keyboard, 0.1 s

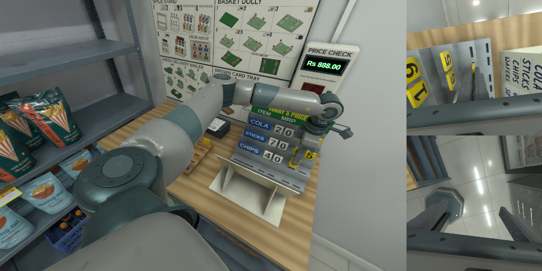R 549 288 -197, 0 100 0, 54 0 -84, 128. L 386 515 435, 0 100 0, -54 0 -84, 5. Base. Head 57 41. Camera 638, 0 65 76, 100 0 0

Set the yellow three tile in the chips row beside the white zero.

L> f3 w1 x5
